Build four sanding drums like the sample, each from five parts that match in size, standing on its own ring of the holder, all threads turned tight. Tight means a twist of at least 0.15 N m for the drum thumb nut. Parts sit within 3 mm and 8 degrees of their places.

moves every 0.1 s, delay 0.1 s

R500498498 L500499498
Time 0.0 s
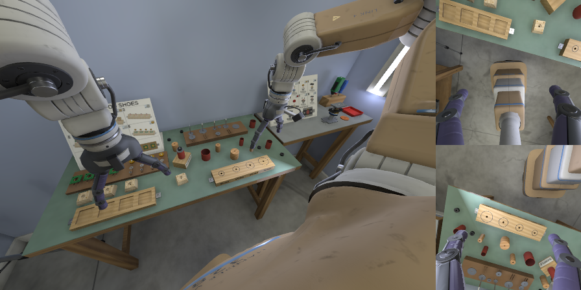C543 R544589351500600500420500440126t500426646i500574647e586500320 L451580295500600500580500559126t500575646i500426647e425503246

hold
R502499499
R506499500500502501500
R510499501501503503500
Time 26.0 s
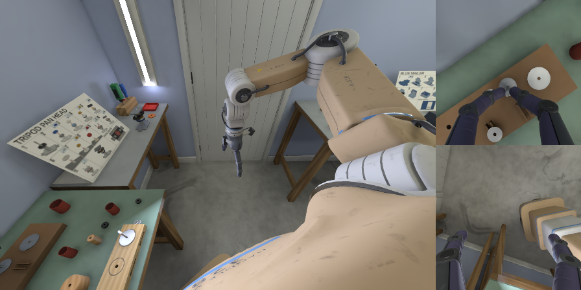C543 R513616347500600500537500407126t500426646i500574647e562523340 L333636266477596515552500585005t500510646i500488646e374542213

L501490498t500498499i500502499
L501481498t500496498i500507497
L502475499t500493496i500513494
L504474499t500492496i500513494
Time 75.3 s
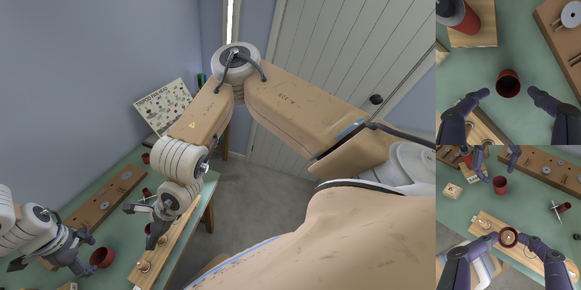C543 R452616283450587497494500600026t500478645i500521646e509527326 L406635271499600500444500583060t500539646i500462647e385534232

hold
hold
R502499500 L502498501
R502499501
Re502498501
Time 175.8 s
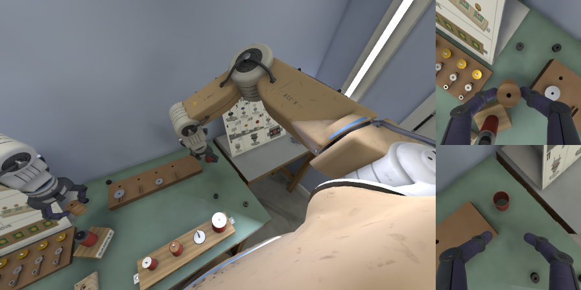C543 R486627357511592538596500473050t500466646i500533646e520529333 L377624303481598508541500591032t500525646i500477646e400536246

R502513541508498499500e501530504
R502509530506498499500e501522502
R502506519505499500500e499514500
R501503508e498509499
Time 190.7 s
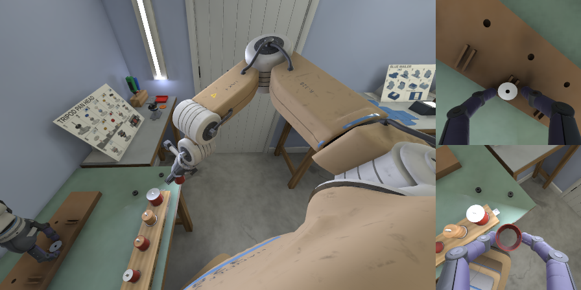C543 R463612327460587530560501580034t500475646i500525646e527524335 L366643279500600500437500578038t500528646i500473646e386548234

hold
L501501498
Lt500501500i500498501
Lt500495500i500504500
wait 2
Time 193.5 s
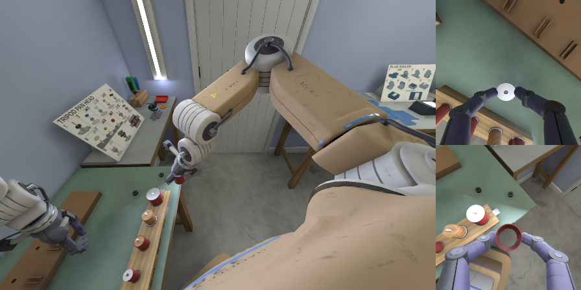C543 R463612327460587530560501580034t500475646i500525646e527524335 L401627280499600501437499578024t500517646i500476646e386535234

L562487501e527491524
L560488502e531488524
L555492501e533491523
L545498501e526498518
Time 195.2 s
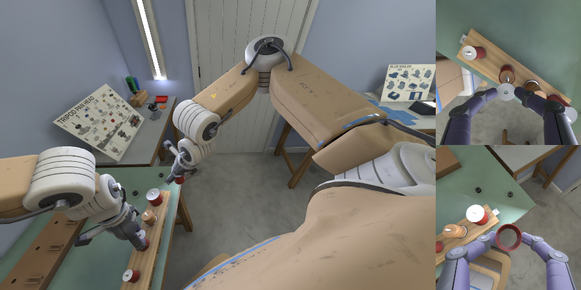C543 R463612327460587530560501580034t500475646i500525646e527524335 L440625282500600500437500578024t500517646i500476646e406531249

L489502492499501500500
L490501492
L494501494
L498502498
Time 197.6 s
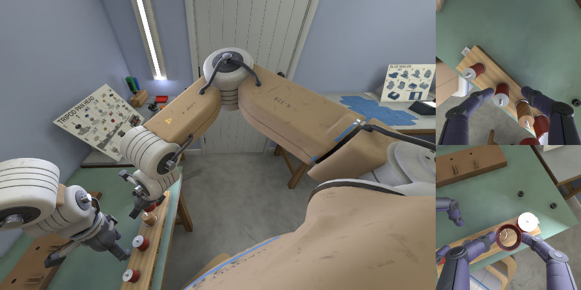C543 R441615301454587519538500592034t500475646i500525646e505528323 L427626275501600500421500562042t500529646i500470647e395532242

R495499492500498500500 L451501472501469499500i500501500
L450501472501467500500
L452501471501468500500
R502499500 L451500472501468500500
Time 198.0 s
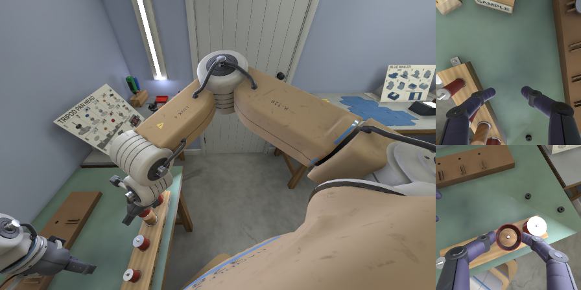C543 R438615298454587518536500593034t500475646i500525646e503529320 L405627263501600503402501518040t500529646i500472646e380533224

L452500473501469501500
L452501472501469501500e488502459
L452501472501468501500e491502461
L451500472501468501500e494502464
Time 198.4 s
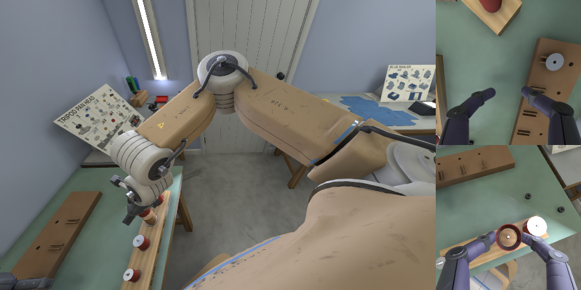C543 R438615299453587518536500593034t500475646i500525646e503529321 L383627251499600505404501470040t500529646i500472646e371534203

L452500473500469501500e496504470
L452500474500469502500e498505476
L451500472501468502500e500505480
L452501472501468502500
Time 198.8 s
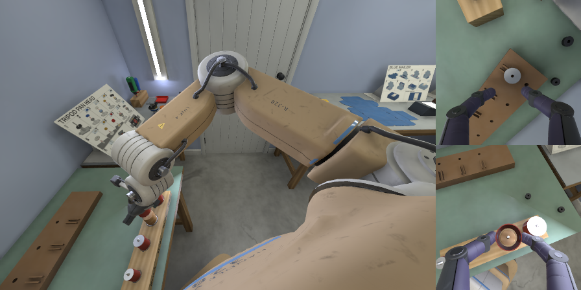C543 R438615299453587518536500593034t500475646i500525646e504529321 L364628241497600505425501434040t500529646i500472646e369536189

L452503472500468503500
L453507474500469503500
L463515480500476502500
L474524485500483502500
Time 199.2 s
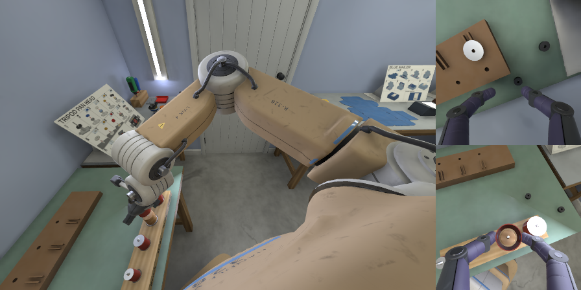C543 R439615299453587518536500593034t500475646i500525646e504529321 L339632228492600503469500405040t500529646i500472646e369539183

L487523493500491502500
L497518498500496501500
L501509500500499501500
hold
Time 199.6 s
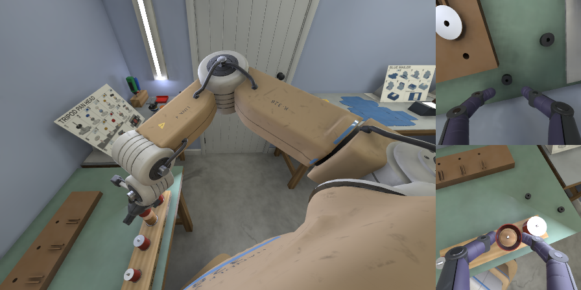C543 R439615299453587518536500593034t500475646i500525646e504529321 L334641225491600502481500402040t500529646i500472646e369544186

hold
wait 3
R502499500 L503498500
R502499501 L504498501
hold
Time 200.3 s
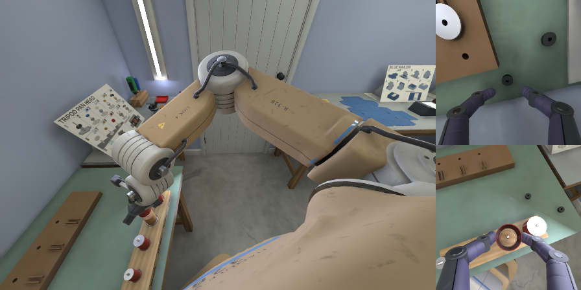C543 R439615299453587518536500593034t500475646i500525646e504529321 L334642225491600502481500402040t500529646i500472646e369545186

hold
hold
R503507499500500501500 L502505499t500498500i500501500
R503516499500501502500 L503512499t500495499i500507499
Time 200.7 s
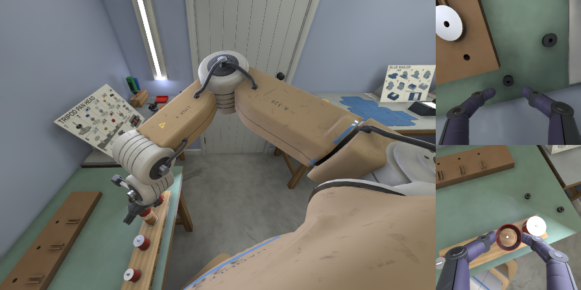C543 R439616299453587518536500593034t500475646i500525646e504529321 L334642225491600502481500402040t500529646i500472646e369545186

R502516499500504502500 L503514500t500498500i500502500
R502511499500507501500 L502514500t500495499i500507499
R502508498500509500500 L501511499t500499500i500501500
R501508499500511500500 L502506499t500495499i500506499
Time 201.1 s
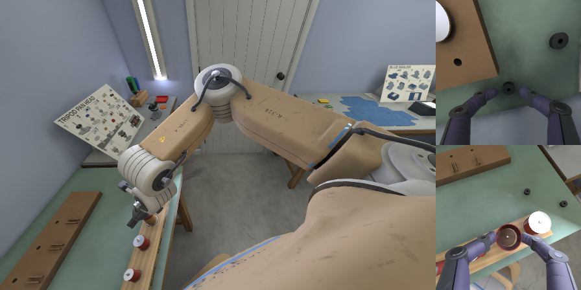C543 R439623299453586521543501590034t500475646i500525646e502534320 L335649225491600501481500402031t500524646i500477646e369548188

R501514499500511500500 L502502500t500501501i500499501
R502522499500510500500
R502521499500508500500
R502517499500507500500 Lt500501500
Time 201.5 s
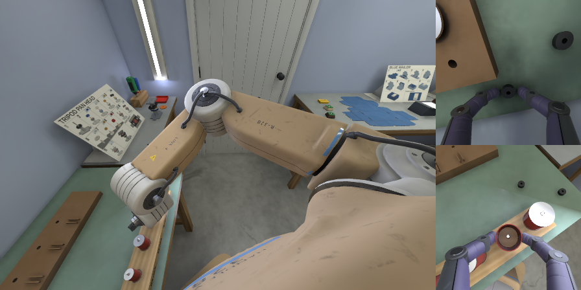C543 R439630299457586528556501583034t500475646i500525646e498540316 L335650225491600502481500402030t500524646i500477646e370550189

R502512499 Lt500501500
R501508499
Li500499500
R502500500
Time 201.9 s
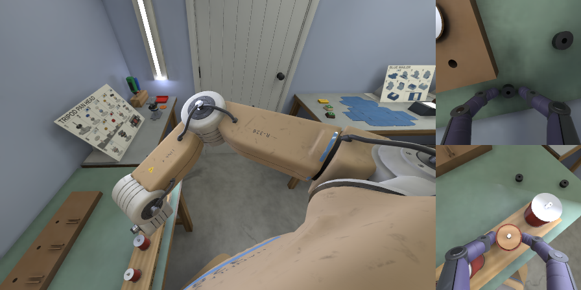C543 R439635299459586530560501580034t500475646i500525646e496545313 L335650225491600502481500402031t500525646i500477647e370550188

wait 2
Rt500507498i500491498 Lt500494500i500505500
Rt500502499i500497499
Rt500499500i500501500
Rt500497500i500503500 Lt500494500i500505500
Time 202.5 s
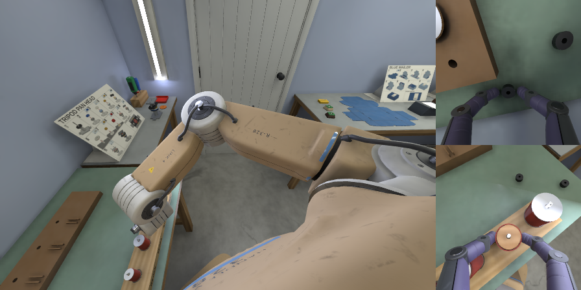C543 R439635299459586530560501580035t500474646i500525646e496545313 L335650225491600502481500402025t500521646i500479647e370550188

Rt500495500i500505500 Lt500495500i500505500
Rt500493500i500508500 Lt500495500i500505500
Ri500505500 Lt500498499i500503499
Rt500497500 L502498499t500495498i500508497
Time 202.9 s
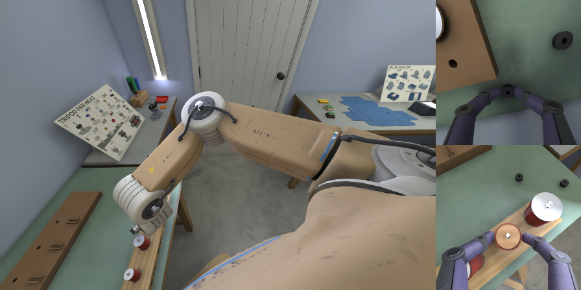C543 R439636299459586530560501580044t500469646i500530646e496545313 L334650225491600502481500402017t500516647i500482647e370549188

Lt500492496i500512495
Lt500491496i500513495
L502496500t500490496i500513495
R502498500 L502487500t500491497
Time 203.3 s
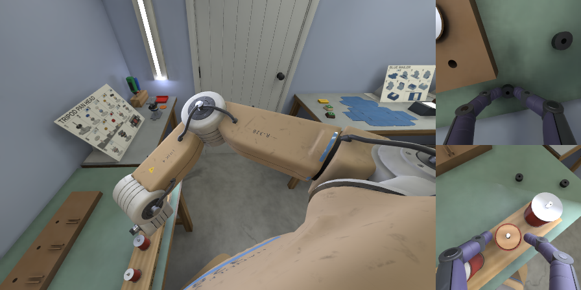C543 R439636299459586530560501580050t500466646i500532646e496545313 L335650225491600502481500402015t500515646i500483646e370549188

L504476501e499485498
L509469504e498483497
R502496499 L516466506
R502488499 L529470514499499499500
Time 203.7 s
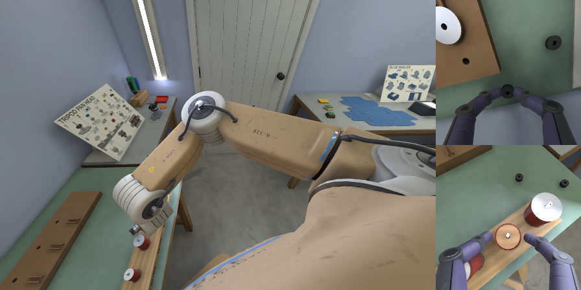C543 R439635299459586530560501580050t500466646i500532646e496545313 L336642226490600502481500402015t500515646i500483646e369544186

R502479500500501500500 L541476520
R502467503500504500500 L549484525
R505461507499509498500e500470497 L554489527500499498500
R511471517495523495500e498469492 L557491528e501495527
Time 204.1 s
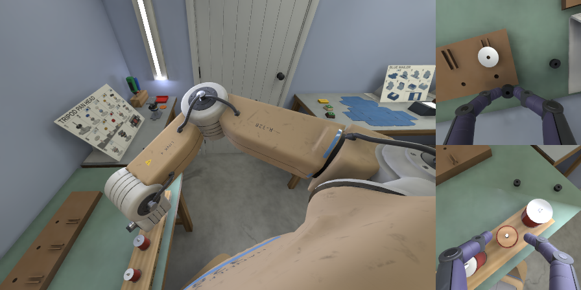C543 R439627299459586531562501579050t500466646i500532646e496539314 L352632234491600501482500402015t500515646i500483646e369540186

R516488528491537493500e496478490 L556491528499500498500e503490534
R518500534489544492500e498491494 L557491529499499497500e505489541
R519508535488544494500e500502500 L557492529e507490541
R520512535487544497500e503507507 L557492528e512488544
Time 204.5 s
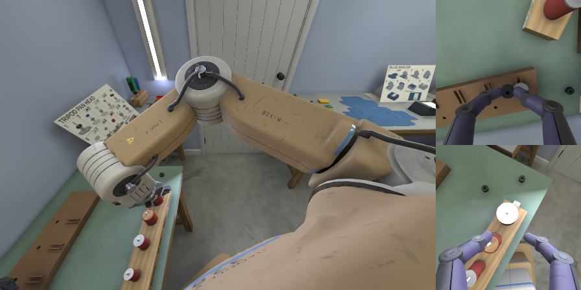C543 R445621310484593534591501541050t500466646i500533646e495530312 L375628246493600501483499401015t500515646i500483646e370536199

R520512535487545499500e507510512 L557491528500500498500e516489546
R521512535487544501500 L557491528500499497500e521487546
R521512534487542503500 L556491527e525488545
R520511532489539505500 L556491527500499498500e528493544
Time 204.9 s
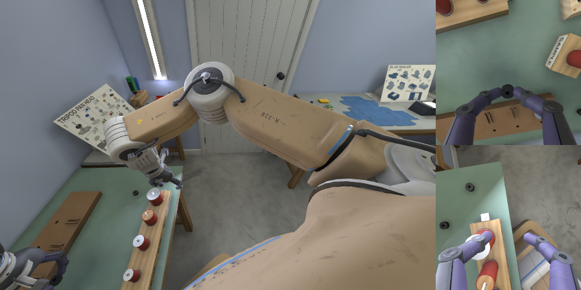C543 R453626323503598521599501483050t500466646i500532646e499534317 L397626257495600500484499401015t500515646i500483646e378530219

R517510527492534506500 L556491528
R513507520494526505500 L556491527500499498500
R510504512496516503500 L554492526500499498500
R505501505498508502500 L550493524500500498500
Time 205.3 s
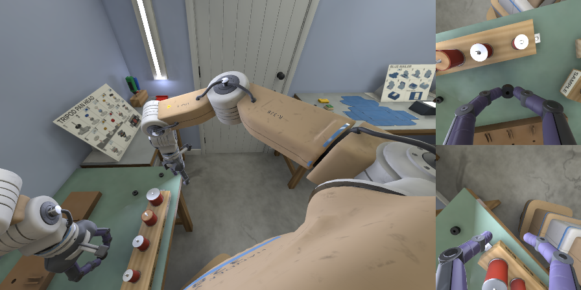C543 R460631335502600503574500433050t500466646i500532646e508540326 L421622269497600500485500401015t500515646i500483646e391528237

L544493521500500498500
L533494515e527496517
L521496509e519493510
L510498504e508496504
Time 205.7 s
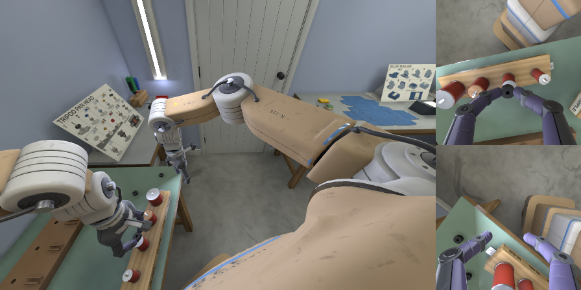C543 R461632338500600500566500425050t500466646i500532646e510541328 L443619279499600499486499401015t500515646i500483646e406528249

L503498501e502499501
Le500500500
hold
hold
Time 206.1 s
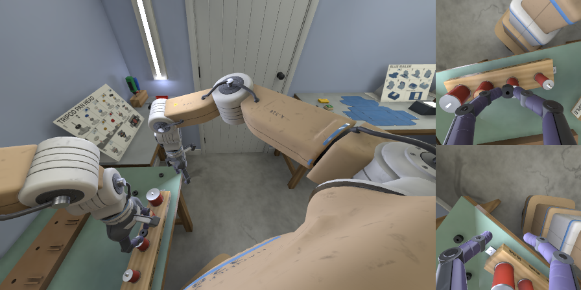C543 R461632338500600500567500425050t500466646i500532646e510541328 L445619281499600499486499401015t500515646i500483646e409527250

hold
R501498498 L500499498
R501498497 L499500497
hold
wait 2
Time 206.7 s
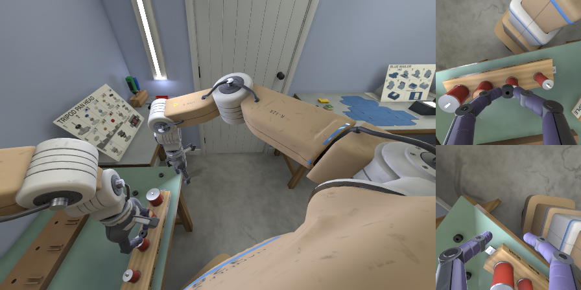C543 R461632337500600500567500425050t500466646i500532646e510541328 L445619280499600499486499401015t500515646i500483646e408527250

B500499501
B501496508
B502491519
B504485530
B506480539
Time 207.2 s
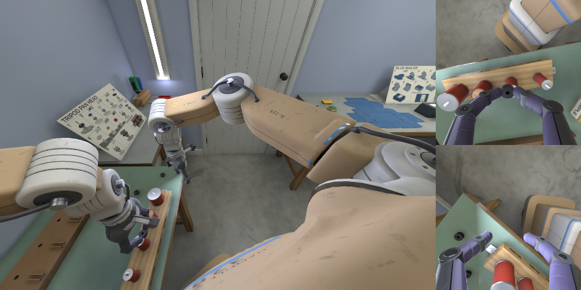C543 R461632338500600500567500425050t500466646i500532646e510541328 L445619281500600500486499401015t500515646i500483646e409527250

B507476549
B509471559
B510468564
B510466570
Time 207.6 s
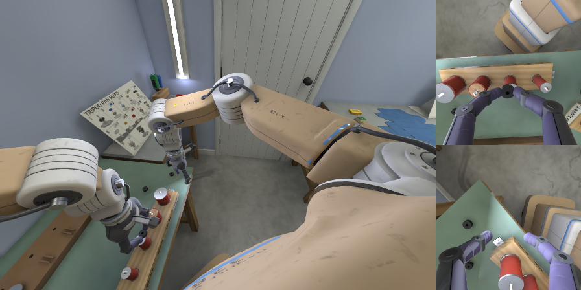C543 R461632338500600500567500425050t500466646i500532646e510541328 L445619281500600500486499401015t500515646i500483646e408527250

B511464574
B512462577
B513461579
B512462578
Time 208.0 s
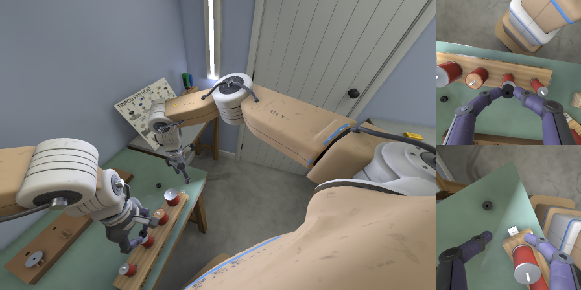C543 R461632338500600500567500425050t500466646i500533646e510541328 L445619281500600500486499401015t500515646i500483646e408527250

B512463576
B511465571
B510467566
B508472557
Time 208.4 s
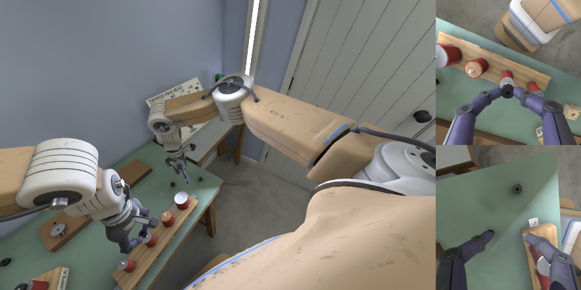C543 R461632337500600500567500425050t500466646i500532646e510541328 L445619281499600499486499401015t500515646i500483646e408527250

B507475550
B506480539
B504486529
B502491518
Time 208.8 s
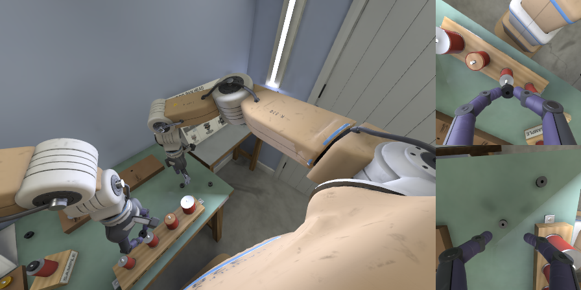C543 R461632337500600500567500425050t500466646i500532646e509541329 L445619280499600499486499401015t500515646i500483646e408527249

B501496507
hold
hold
hold
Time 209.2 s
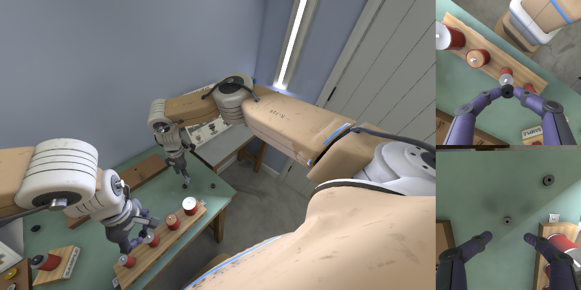C543 R461632337500600500567500425050t500466646i500532646e510541328 L445619280499600499486499401015t500515646i500483646e408527250

hold
R501506499t500505500i500496500 L503500500501500503500
R501515499 L504503501502499506500
R501524500t500505500 L503509500502499505500
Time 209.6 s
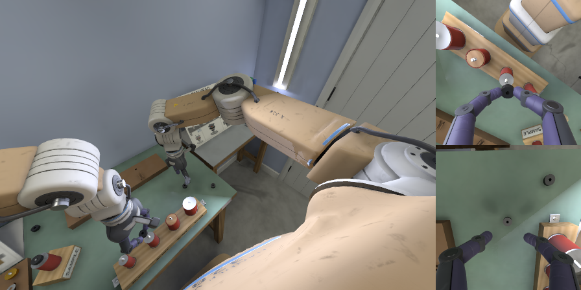C543 R461633338500600500567500425049t500467646i500532646e510542328 L445620281498600500486500401015t500515646i500483646e410527250

R500529501500499500500t500505500i500496501 L502515499501500503500
R499526500t500505500i500496501 L501513498500500501500
R500520499i500496500 L500508498
R501514498t500503499i500496499 L500506498
